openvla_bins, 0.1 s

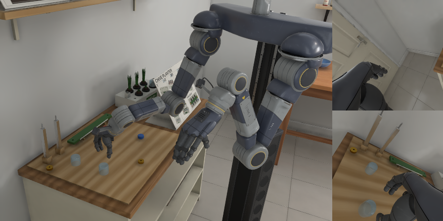R -256 170 1267, -6 89 45, -69 -36 63, 50, tips 15 14 124, 24 79 125, 7 79 125, -10 40 66, -21 39 59. L 77 120 913, -5 89 45, 81 -23 54, 96, tips 15 12 123, 21 -106 124, 4 -106 125, -13 -107 122, -28 -104 102. Base. Camera 835, 5 -89 -45

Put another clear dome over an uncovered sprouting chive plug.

127 135 127 128 127 127 132 128 128 128 128 128 128 128 128 128 128 128 128 128 128 128 128 128 128 128 128 128 255 128 128 128 128 128 128 128 128 128 128 128 128 128 128 128 128 128 128
